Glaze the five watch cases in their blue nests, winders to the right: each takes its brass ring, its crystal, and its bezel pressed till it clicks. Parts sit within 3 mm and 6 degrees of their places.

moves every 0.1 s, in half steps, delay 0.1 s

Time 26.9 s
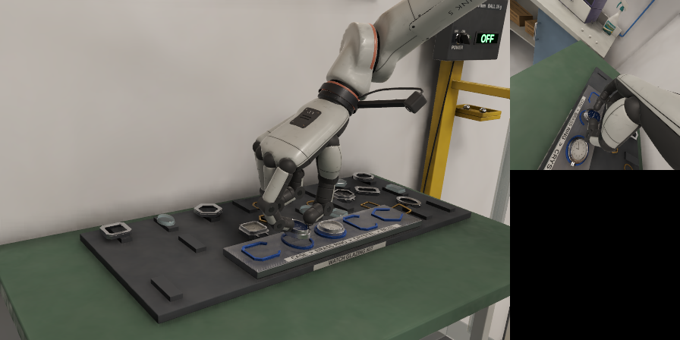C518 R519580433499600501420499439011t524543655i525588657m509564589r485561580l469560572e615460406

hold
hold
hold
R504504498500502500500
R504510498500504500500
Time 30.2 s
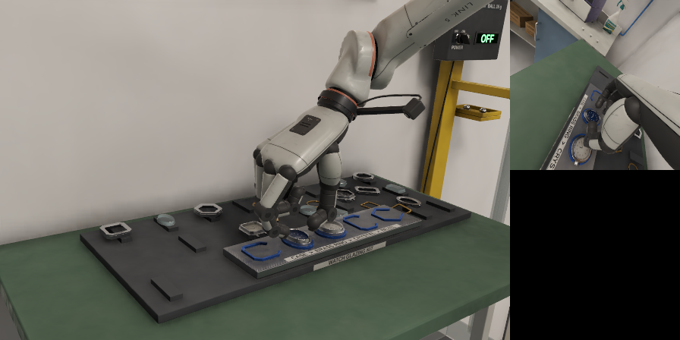C518 R520582434499600500419499441022t524536655i524597657m509562605r486558593l469556584e615461407

R541498585500508500500
R549498605500510500500
R554498614500512500500
R555498616500514500500
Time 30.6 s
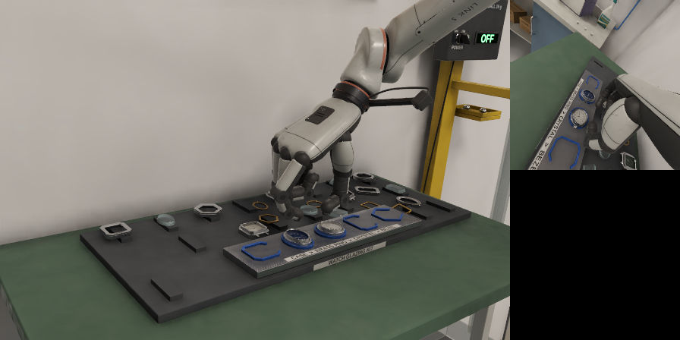C518 R528581451499600500416499445023t524536655i524597657m509562605r486557593l470555585e618463414

R555498616500512500500
R554498614502512499500
R552500610501512497500
R544500592502510499500
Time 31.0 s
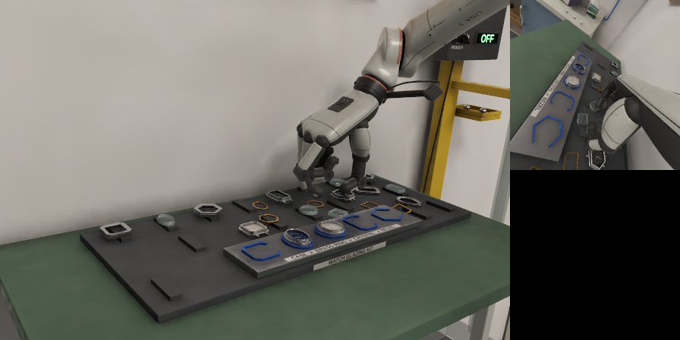C518 R539581477499600499411499454023t523535655i524597657m509562605r486557593l470555585e623468425

R534500568502508499500
R520500537
R508500514502502499500
R503502501
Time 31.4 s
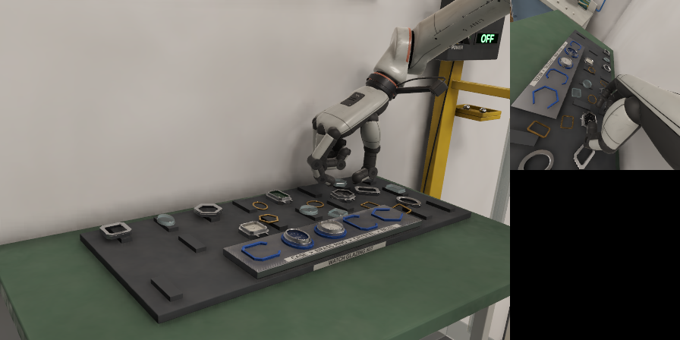C518 R546582493499600499409499459023t523536655i524597657m509562605r486557593l470555585e625474432

hold
hold
hold
R501506497
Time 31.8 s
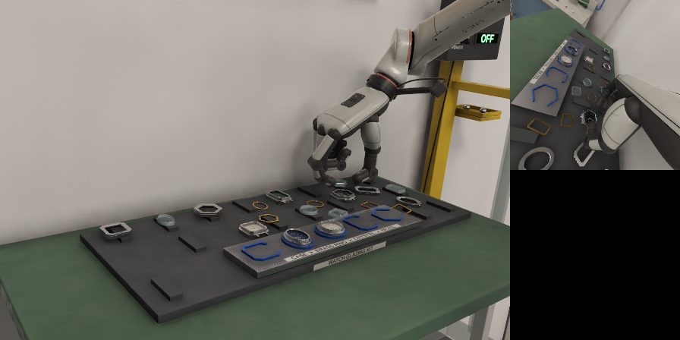C518 R547582493500600499409499459023t523536655i524597657m509562605r486557593l470555585e625474432

R501516497
R502520499
R502516499
R502510499
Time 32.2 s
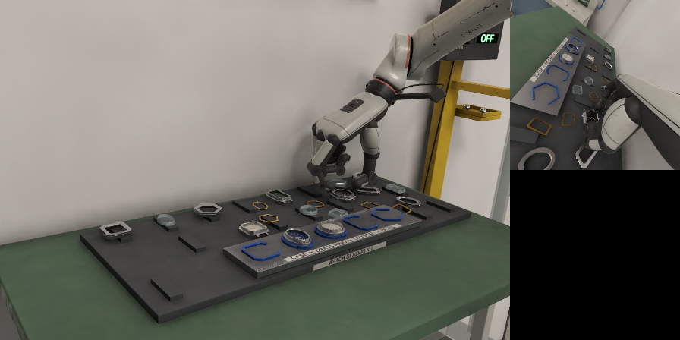C518 R546585493500600499409500459023t523536655i524597657m509562605r486557593l470555585e625475433

R504506498
hold
hold
R502498499
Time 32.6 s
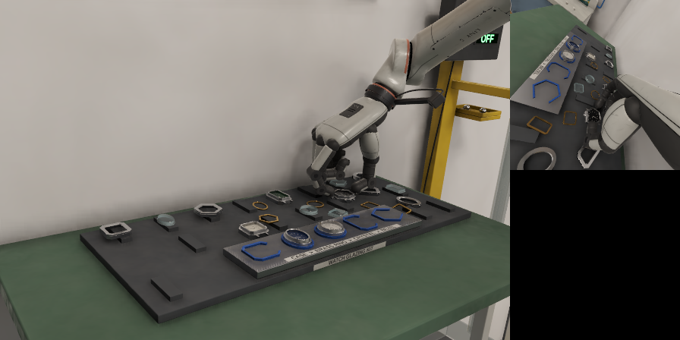C518 R546587493500600500409499459023t523536655i524597657m509562605r486557593l470555585e624476433

hold
Rt501504500i501497500
Rt501506500i501495500
Ri501495500
Rt500498500i500495500
Rt500500499i500497499
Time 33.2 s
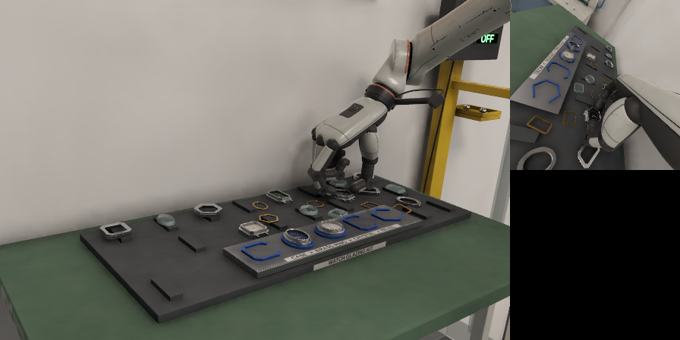C518 R546587493500600500409499459016t524540655i525593657m509562605r486557593l470555585e624476434

Rt500501498i500497498m500500498r500500498l500500498
Rt500504498i500496498m500500496r500500497l500501497
Rt500505499r500500497
Ri501495499m500500497r500501497l501501497
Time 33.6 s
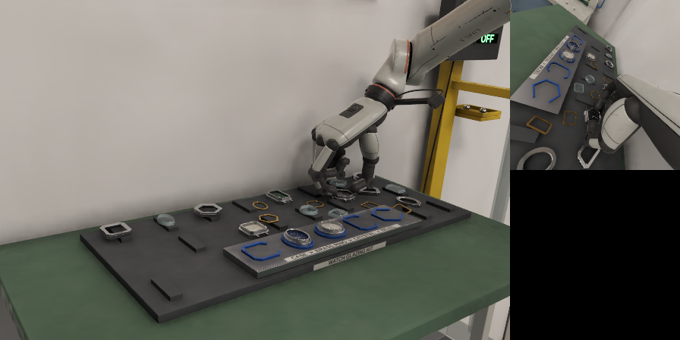C518 R546587493500600500409499459016t524539654i525591656m509562603r486557591l470556582e624476434

Rt501506499m500500497r500501497
Rt501507498i501494498l500500498
R502496499i501493498m500500497r500500498l500500498
R502484499t500508497i501492497
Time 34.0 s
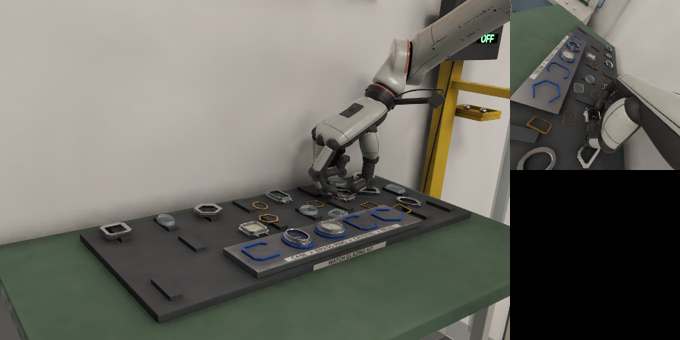C518 R546587493500600500409499459016t524539655i525591656m509562599r486558588l470557580e624476433

R503470496500504500500
R505460493502520499500t501510496i502491496m500501499r500501498l501501499
R509460486501538497500
R514472479502558495500t501511496i502490496m500501498l500501499
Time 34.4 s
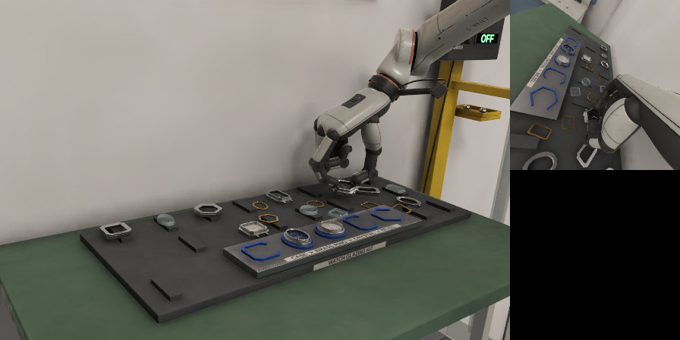C518 R547582492500600500405500469016t524539655i525591657m509562597r486558586l470557578e626472431

R516488475502572492500
R515496476501570493500t501512496i501488495m500500498r499501498l500500499
R512498480501558493500
R511498483501552493500t501514495i502487494m500500498l501500498
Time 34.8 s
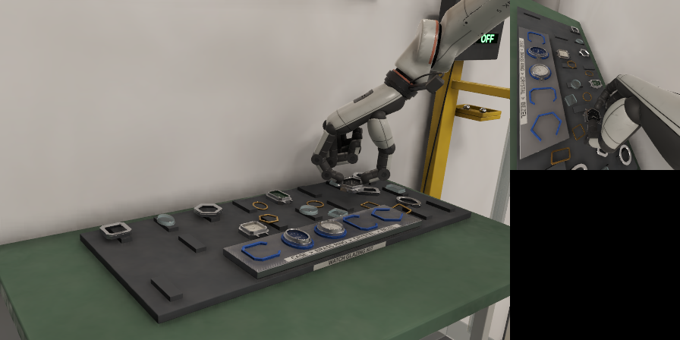C518 R550579488505600497402505518016t524539655i525591657m509563595r486559585l469558577e631459418

R511496483501548493500
R510496485499544494500
R509498486500540496500t501515494i502485493m500500499r500501498
R509498486500538496500
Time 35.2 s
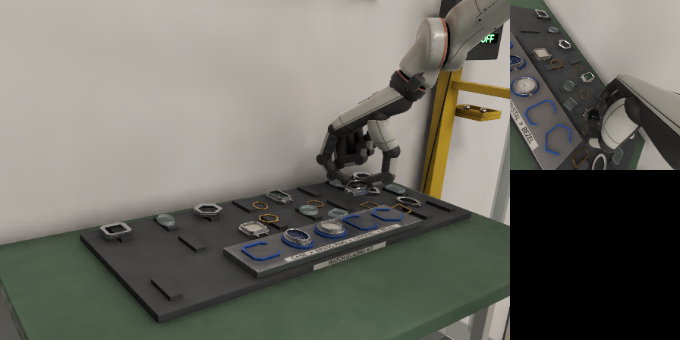C518 R552579484508599493414510551016t524539655i525591657m509563593r486559584l469558576e632453411

R509496486500536496500t501517494i503484493m500500498l500501499
R510498488500534496500
R510498488501534497500t501518493i503483492r500501498l500501499
R510498488501536497500
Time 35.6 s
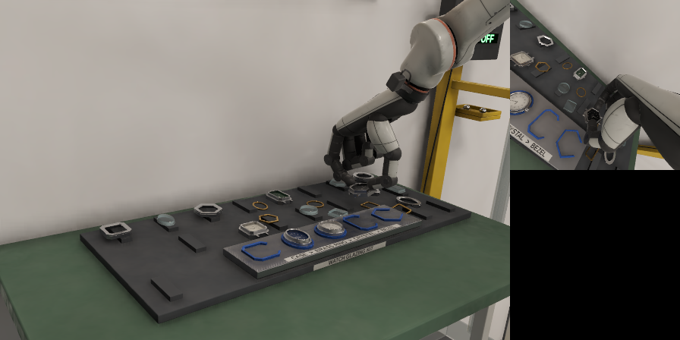C518 R553579482508599490432513572016t524539656i525591657m509563592r486560582l469559575e632451406

R511498487499536498500t501519492i503482491m500501499l500500499
R510498485499538498500
R511498487501540497500
R510498485503540496500m500500498r500501498l501500499
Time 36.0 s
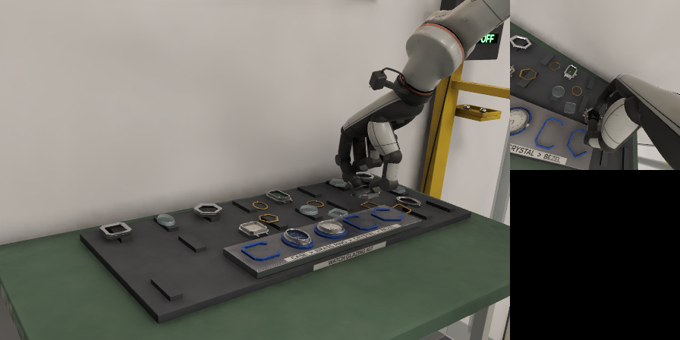C518 R555579479504599487455513588017t524539656i524591657m509564591r486561581l469559574e632450402

R513498486504542498500
R513498482504548498500
R516498478505560497500
R516498475508568498500
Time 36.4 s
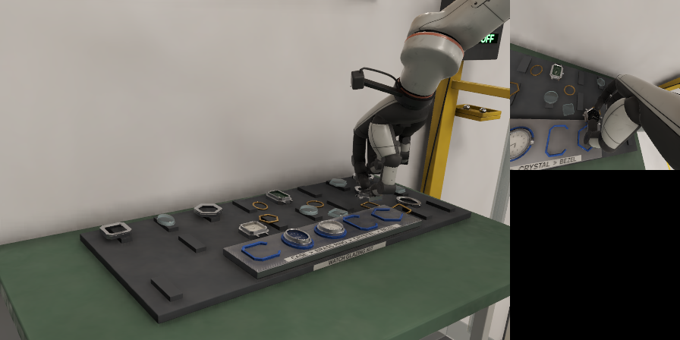C518 R557579475500599488488512599017t524539656i524591657m509564589r486561579l469559572e631449399

R517498473510576497500
R518500470511582494500
R517500468510584493500
R516500471507582492500
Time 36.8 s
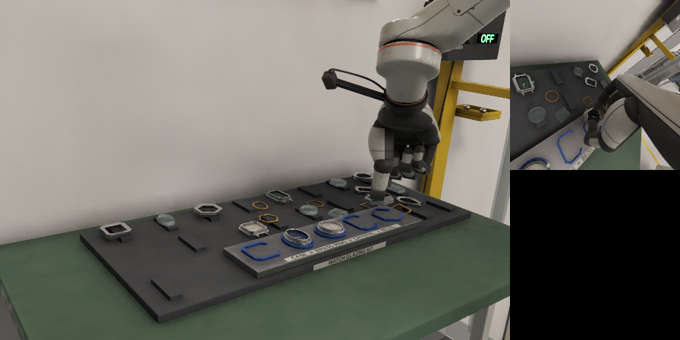C518 R560579470496600497544505589017t524539656i524591657m509564589r486561579l469559572e625451396

R514502475502570492500
R510504481501552493500
R508506489500528496500
R504508495498510496500
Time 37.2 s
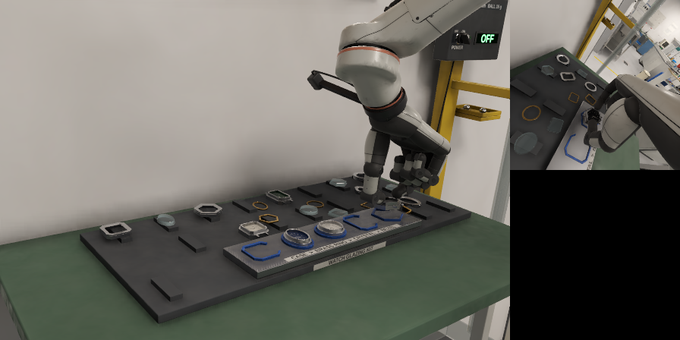C518 R562580465499600502580500560017t524539656i524591657m509564589r486561579l469559572e616457398

hold
hold
hold
hold
R502504499500506500500
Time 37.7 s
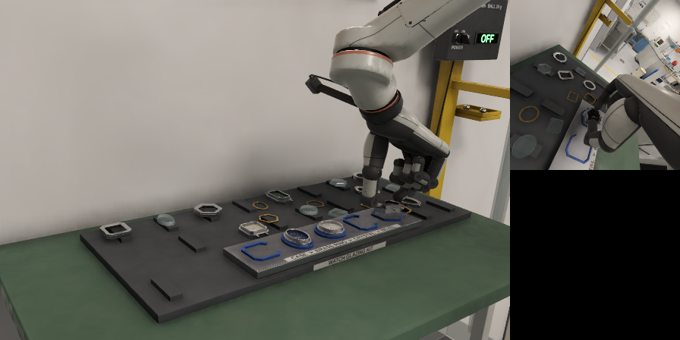C518 R562581465500600501581500559017t524539656i524591657m509564589r486561579l469559572e614458399

R502510499500510500500
R502510499
R504508500501502502500
R504508500
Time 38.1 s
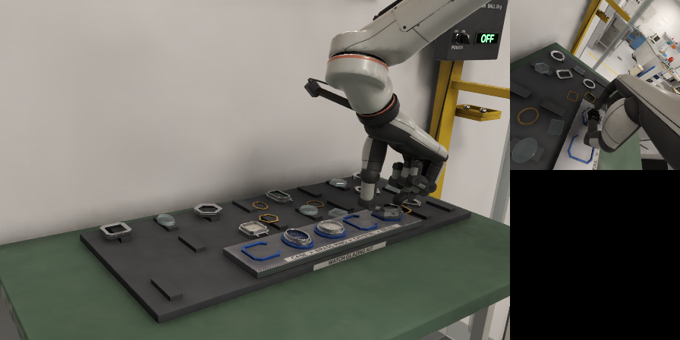C518 R562583465500600501584500555017t524539656i524591657m509564589r486561579l469559572e612460400

R502510499
hold
R502506499
R502504499t502520491
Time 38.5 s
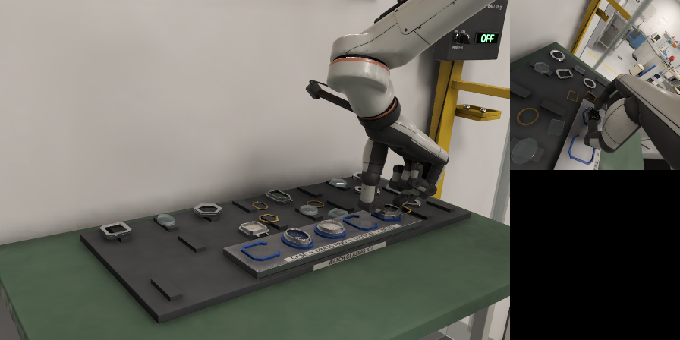C518 R563584465499600501584500555017t523539656i525591656m509564589r486561579l469559572e612460401

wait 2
R502498499498498501500
R502490499498496501500
R502490499500496500500
R502494499
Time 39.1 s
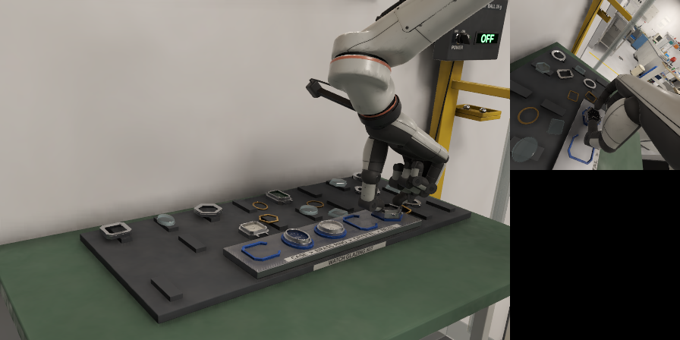C518 R562583465499600500583501556017t524539656i524591657m509564589r486561579l469559572e613459400

R502504499
R502508499
R502508499
R502508499
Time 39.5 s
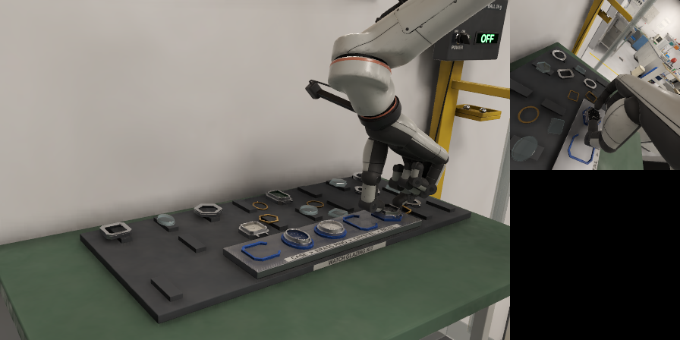C518 R562584465499600501582500557017t523540655i524591657m509564589r486561579l469559572e613459400

hold
R502502499
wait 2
Rt502510496i502491496
Rt500499500i500499500
Ri500501500
Rt500498500i500502500
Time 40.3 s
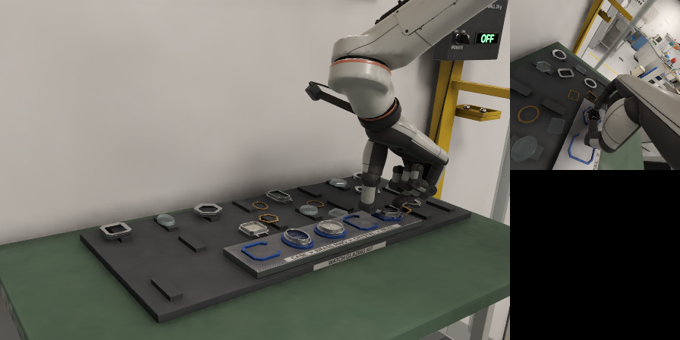C518 R562584465499600501582500557017t523539655i525591657m509564589r486561579l469559572e612460400

Rt500497500i500503500
Rt499496500i499504500
Rt500497500i499507500m500499506r500497504l500500503
Rt500499500i499505500m500499508r500496505l500499505
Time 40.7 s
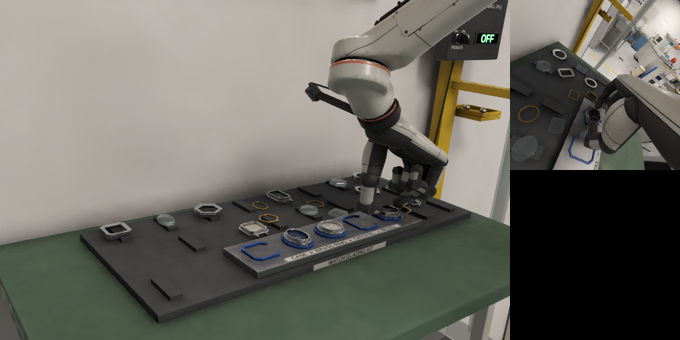C518 R562584465499600501582500557022t523535655i524595656m509564589r486561579l469559573e612460400

Rt501500500i500502500m500499508r500497510l501496506
Rm500500509l501497507
Rm500500508r500499505l500500504
Rm500500506r500500503l500501504
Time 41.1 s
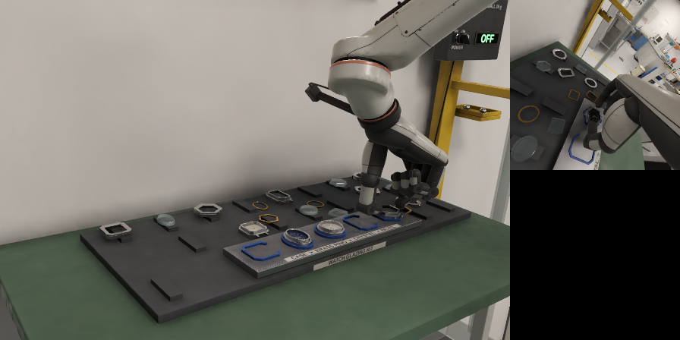C518 R562584465499600501582500557024t523535655i524598656m509562600r486557589l469555580e612460400

Rm500500503r500500503l501500503
Rr500500503l501499503
hold
R502494499t501506500i501495500
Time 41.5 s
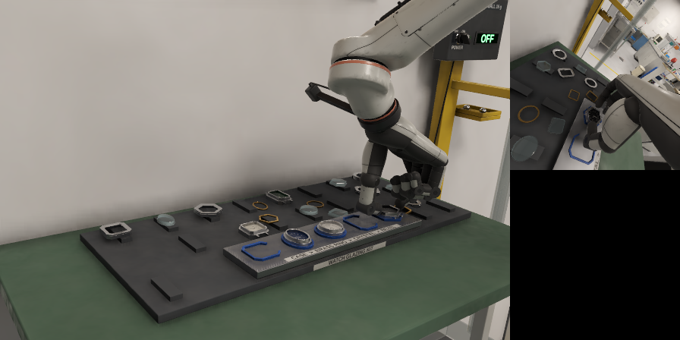C518 R562584465499600501582500557024t524535655i524598656m509562605r486557593l470556584e612460400

R502486499
R491482505t500501500i499500500
R473486512504500503500t500503498i500497498m500500499r500500499l500500499
R446494522507500505500t500499500i500499500m500500501r500500501l501500500
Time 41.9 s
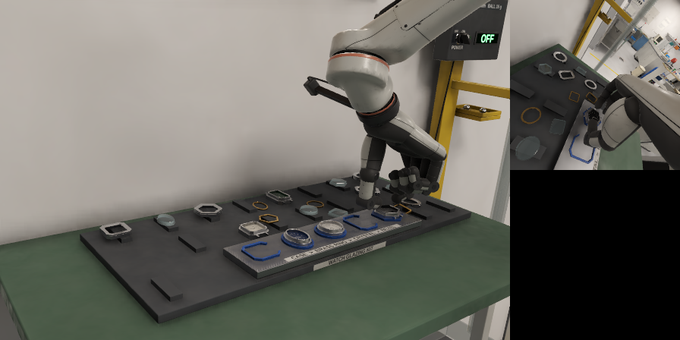C518 R561582466499600501582500557018t524539655i524595656m509562605r486557593l470556584e613459400

R416498534511498508500t500501499i500497499m500499500r499500500
R396500544514496509500t500506498i501492498m500500497r500501497l501500498
R389500548515496510500t500501500i500499500m499500500r499500500l500499500
R388498549514496513500t501505499i501496499m500500498r500500498l500500498
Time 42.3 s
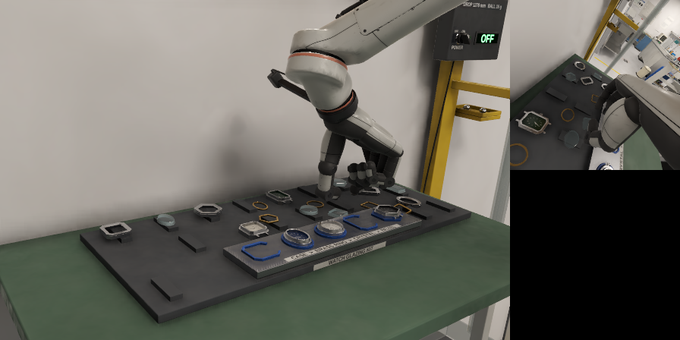C518 R541582474494599509582499558011t524543653i525589655m509562603r486557592l470556583e604468403

R391498547515496515500t500497502i499504502m500500503r500500502l500500502
R406498541514496513500t500498501
R432498530512498510500
R460498519
